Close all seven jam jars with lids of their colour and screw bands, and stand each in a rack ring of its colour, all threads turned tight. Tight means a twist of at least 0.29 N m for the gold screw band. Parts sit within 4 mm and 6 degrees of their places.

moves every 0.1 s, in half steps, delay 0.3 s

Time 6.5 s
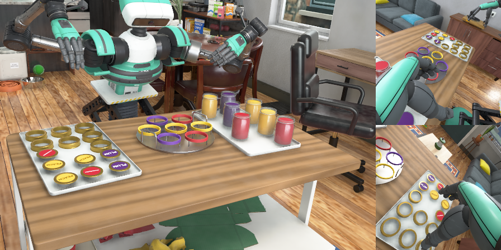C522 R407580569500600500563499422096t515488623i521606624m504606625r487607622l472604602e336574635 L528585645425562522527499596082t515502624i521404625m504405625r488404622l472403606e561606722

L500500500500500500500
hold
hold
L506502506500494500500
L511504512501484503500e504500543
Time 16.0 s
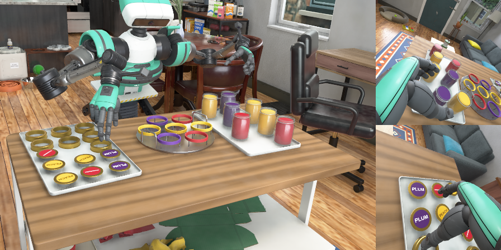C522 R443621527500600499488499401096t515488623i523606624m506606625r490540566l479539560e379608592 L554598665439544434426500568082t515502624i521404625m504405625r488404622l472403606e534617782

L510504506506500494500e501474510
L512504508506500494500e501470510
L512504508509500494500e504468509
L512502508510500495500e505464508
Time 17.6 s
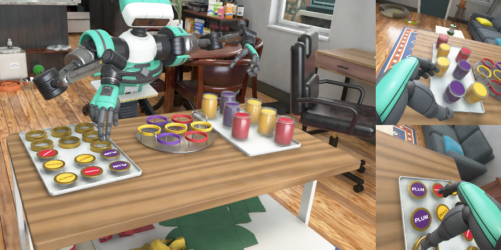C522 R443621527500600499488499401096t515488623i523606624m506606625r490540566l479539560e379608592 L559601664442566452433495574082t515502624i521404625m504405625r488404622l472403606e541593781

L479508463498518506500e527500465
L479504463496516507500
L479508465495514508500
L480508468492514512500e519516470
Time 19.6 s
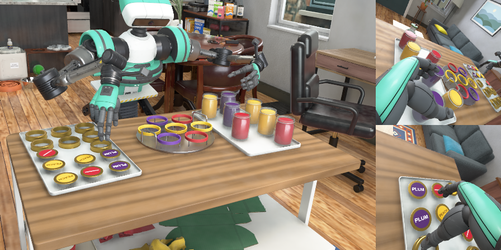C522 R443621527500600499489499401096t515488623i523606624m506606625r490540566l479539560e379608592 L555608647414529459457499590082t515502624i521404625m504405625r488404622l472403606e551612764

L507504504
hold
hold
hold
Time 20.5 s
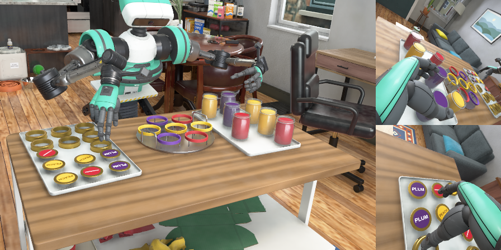C522 R443621527500600499489499401096t515488623i523606624m506606625r490540566l479539560e379608592 L558610648414523455454499589082t515502624i521404625m504405625r488404622l472403606e549615765

R498538499t500504500i500496500m500495500 L498558499
R498528499t500503500i500498500m500495500 L498542499
R497514501t500503500m500497500 L499520502
Rt500515501i500493501m500492500r500500498l500500498
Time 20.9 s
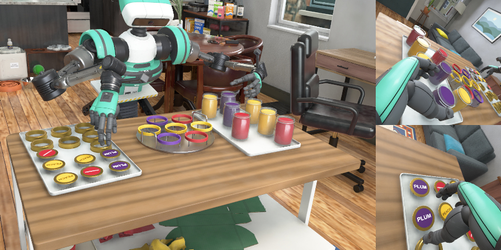C522 R443627527500600499488499401079t515499624i524593626m506595625r490540566l479539560e377610593 L558618648414523455454500589082t515502624i521404625m504405625r488404622l472403606e547619765

Rt500504500i500499500m500498500r500500499l500500499
Rt500498500m500501500r500500501
Rr500500501l500500501
L497502498
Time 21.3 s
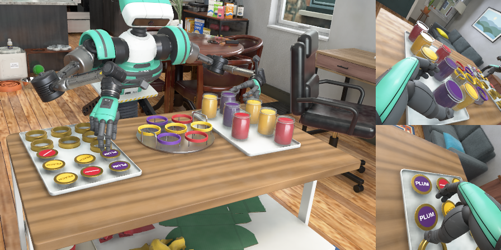C522 R443631527499600498488498401069t515505625i524590626m506590625r490540566l479539560e376611594 L558624648414523455454500589082t515502624i521404625m504405625r488404622l472403606e546622764

L490508494
L477516488
L464526482
L457532478
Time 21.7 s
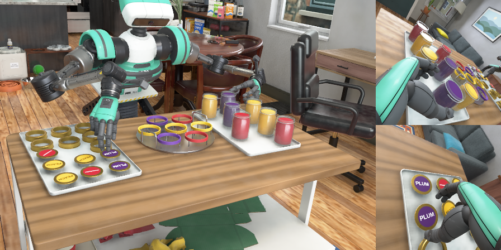C522 R443631527499600498488498401071t515504625i524590626m506590625r490540566l478539559e376611594 L558624648414524455454500589082t515502624i521404625m504405625r488404622l472403606e546622764

L459532479
L467526481
L479516489
L489508495e502498501
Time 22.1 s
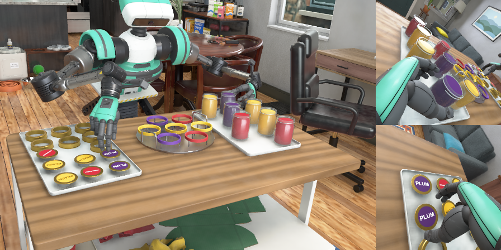C522 R443631527499600498488498401071t515504625i524590626m506590625r490540566l478539560e377611594 L552629645414523455454500589082t515502624i521404625m504405625r488404622l472403606e545625764

hold
hold
R500498500
Lt500493500i500505500m500506500r500506500l500505502
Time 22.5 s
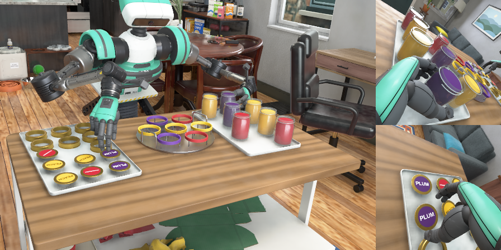C522 R443631527500600498488498401071t515504625i524590626m506590625r490540566l478539560e377611594 L547632642414523455454501589082t515502624i521404625m504405625r488404622l472403606e544627763

Lt500488500i500511500m500511500r500511500l500510503
Lt500487500i500512500m500512500r500512500l500510503
Lt500488500i500511500m500512500r500512500l500509501
Lt500499500i500502500m500501500r500505500
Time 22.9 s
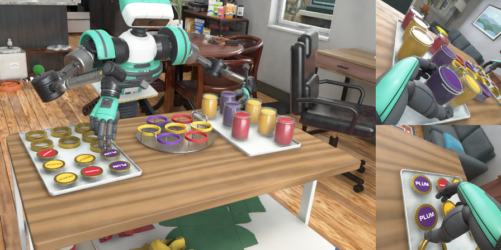C522 R443631527500600498488498401071t515504625i524590626m506590625r490540566l478539560e377611594 L547633642414523455454500589076t515499624i521407625m504408625r488407622l472406607e545626763

Lt501484499i500505500m500502499r500501500
Lt502467495i500512499m500505499r500502500
Lt503456490i499518498m500510498r500504500
Lt502459490i499519497
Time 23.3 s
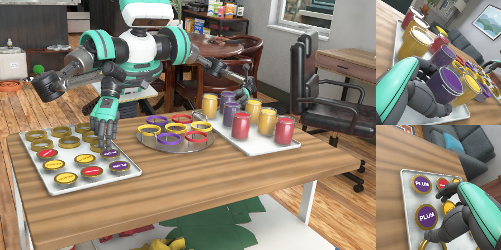C522 R443631527500600498488498401071t515504625i524590626m506590625r490540566l478539560e377611594 L547633642414523455454501589063t515494624i521416626m504415626r488417622l472417609e544627763

Lt502458490i499522497m500514498l500502500
Li500523497
Lr501506499l500502500
Lt501459489
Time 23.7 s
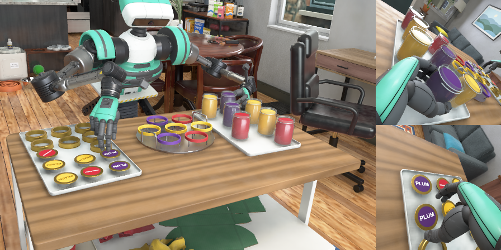C522 R443631527500600498488498401071t515504625i524590626m506590625r490540566l478539560e377611594 L547633642414523455454501589059t516489624i521415625m504415625r487415622l472417609e544627763

hold
hold
hold
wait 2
R500506500
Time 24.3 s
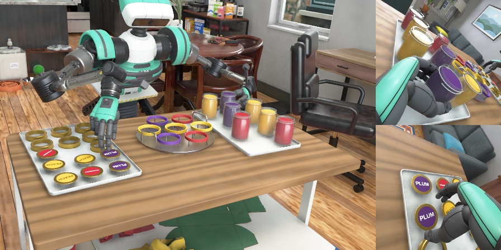C522 R443631527500600498488498401071t515504625i524590626m506590625r490540566l478539560e377611594 L547633642414523455454501589059t516489624i521416625m504415625r488415621l472419609e544627763

R500514500
R501524498
R501530498
R502534501
R500530500
R500520500
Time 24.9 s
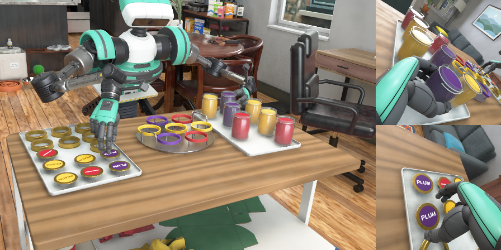C522 R443634527500600498488498401071t515504625i524590626m506590625r490540566l478539560e376612594 L547633642414523455454501589059t516489624i521416625m504415625r488415621l472419609e544627763

R500510500
hold
R500500500
Rt500504500i500496500m500495500
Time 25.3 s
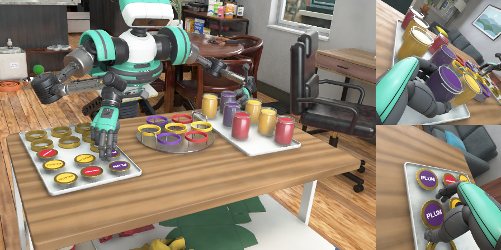C522 R443640527499600498488498401071t515504625i524590626m506590625r490540566l478539560e376613595 L547633642414523455454501589059t516489624i521416625m504415625r488415621l472419609e544627763

hold
Ri500496500m500495500
Rt500503500i500496500m500495500
Rt500503500i500496500
Rt500503500
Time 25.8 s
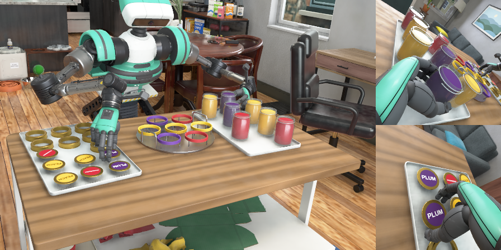C522 R443640527499600498488498401065t515506625i524587626m506587625r490540566l478539560e375613595 L547633642414523455454501589059t516489624i521416625m504415625r488415621l472419609e544627763

Rt500501500i499500500m500499500
Rr500500499l501500499
Rr500500498l501500498 Lt500459489m501514498
Ri500499500
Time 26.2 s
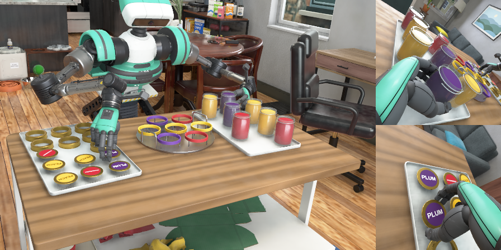C522 R443640527499600498488498401060t515508625i524584626m506583625r490540566l478539560e375613595 L547633642414523455454501589059t516489624i521416625m504415625r488415621l472419609e544627763

hold
Rr500501499
L500500500
Rt500502500 L500498500
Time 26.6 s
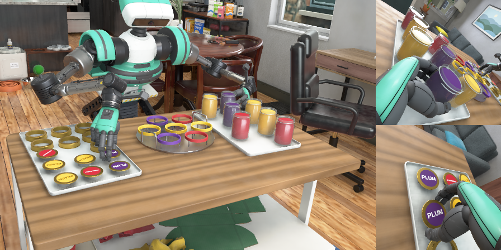C522 R443640527499600498488498401060t515508625i523584626m506583625r490540564l479539558e375613595 L547633642414523455454500589059t515489624i521416625m504415626r488415621l472419609e544627763

L500492500
L499484502
L491466506
L481448511
L464430522498502499500t504459489
L448422533
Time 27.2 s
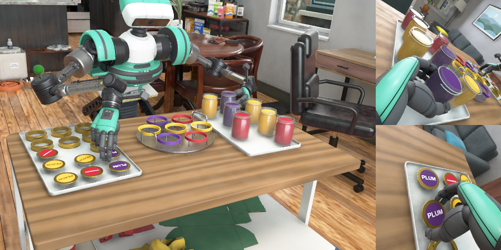C522 R443640527499600498488498401060t515508625i523584626m506583625r490541564l479539558e375613595 L547632642414523455454500589059t513489624i521416625m504414626r488414621l472419609e545626763

R499496502 L436420540499504502500
R500490504 L428420542499506502500
R506478513500496500500 L424420537499508502500t505459489i499522497m500514497
R512468526500490500500 L421424528498514499500
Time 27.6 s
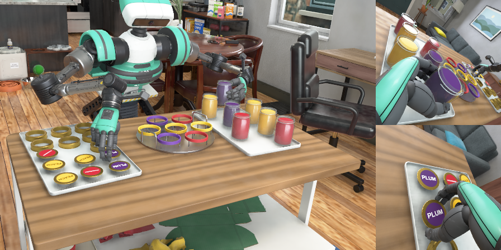C522 R443640527499600498488498401060t515508625i523584626m506583625r490541564l479539558e375613595 L540620646414524455454501589059t513489624i521416625m504414626r488414621l472419609e545619770

R521458549500482500500 L415432507498524499500e521466492
R529456563500476500500 L414440490497530501500e545434474
R525466554500480500500 L436460485499524502500
R516482531501488498500 L466478490500514500500
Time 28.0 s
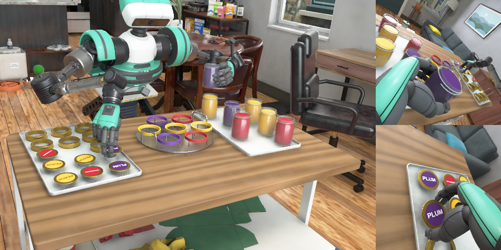C522 R445636529500600498491498400060t515508625i523584626m506583625r490541564l479539558e375613595 L525605654411523460459501591059t514489624i521416625m504414625r488415621l472419609e541617776

R508490517501494498500 L484488492500508500500
R505492515500494500500e496492500 L484490495500508500500
R506492516502494501500e498492499 L482490495497508501500
R505490515 L484490495498506499500
